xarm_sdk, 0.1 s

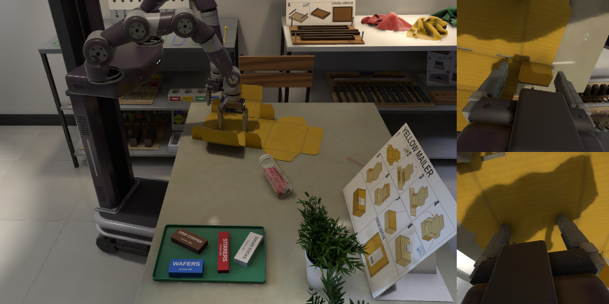R 492 -1 767, -1 1 -100, 100 -3 -1, 94. L 402 118 800, -1 0 -100, -100 2 1, 92. Base. Camera 890 -1396 1628, -24 79 -57, 96 27 -3
right.set_servo_cartesian([492.0, -0.8, 767.5, -179.3, -0.4, 88.3])
right.set_gripper_position(849)
left.set_servo_cartesian([401.6, 118.2, 799.9, 179.5, 0.0, -91.0])
left.set_gripper_position(829)
base.move(0.0, 0.0, 0.0)

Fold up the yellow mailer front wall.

right.set_servo_cartesian([490.3, -0.5, 760.8, -179.4, -0.4, 88.3])
right.set_gripper_position(844)
left.set_servo_cartesian([404.6, 118.2, 787.6, 179.8, 0.0, -91.0])
base.move(0.0, 0.1, 0.0)
